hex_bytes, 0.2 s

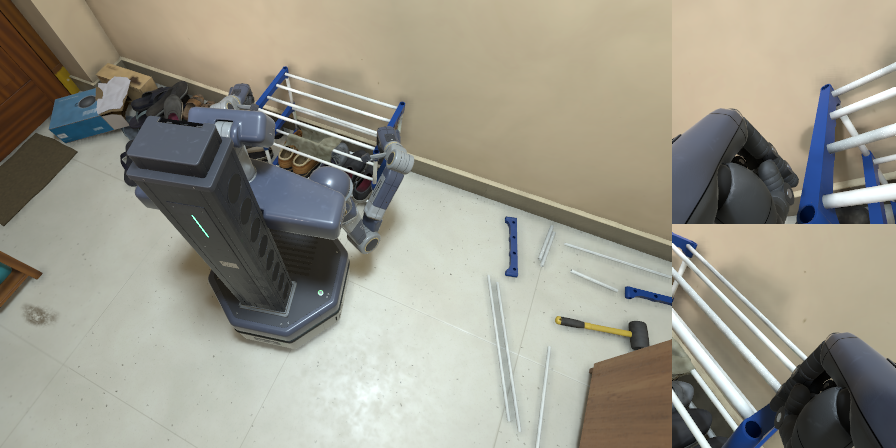R 100 1127 944, -13 89 43, -7 -44 90, 0, tips 21 44 81, 17 48 124, 6 43 75, -10 40 66, -22 38 59. L -396 1123 1180, 13 90 42, -8 44 -90, 0, tips 21 -44 81, 17 -48 125, 6 -43 75, -10 -40 66, -22 -38 60. Base. Camera 1586, -5 88 48, 100 5 0

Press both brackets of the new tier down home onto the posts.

800800800800800800FFF8008008008008008008008008008008008008008008007FA81282B800800800FFF800800800800800800800800800800800800800800800800800800
